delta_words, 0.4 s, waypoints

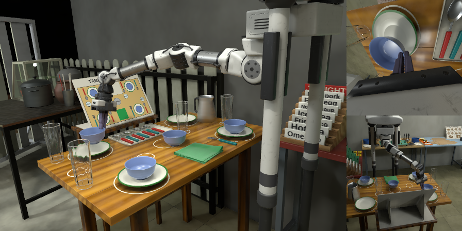R -347 364 1192, -16 96 -22, 59 27 76, 4. Base. Camera 1216, -1 27 96, 100 5 0

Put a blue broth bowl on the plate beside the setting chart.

R left 19 down 41 cw 7 close 4 B500500500
